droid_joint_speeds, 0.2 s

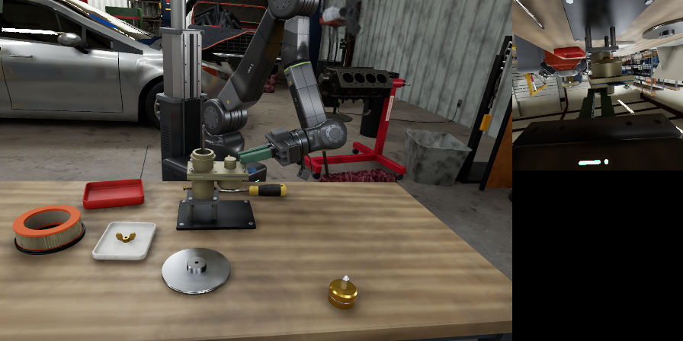R joints 4 41 110 -58 92 -25, 362 -244 142, -54 -82 -22, 84 -55 0, 10. Torso joints 385. Base. Camera 862 -846 439, -56 73 -39, 77 63 7

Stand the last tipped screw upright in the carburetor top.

[0.00, 0.00, 0.01, 0.00, 0.01, -0.01, 0.78, 0.000, 0.000, 0.000, 0.00]
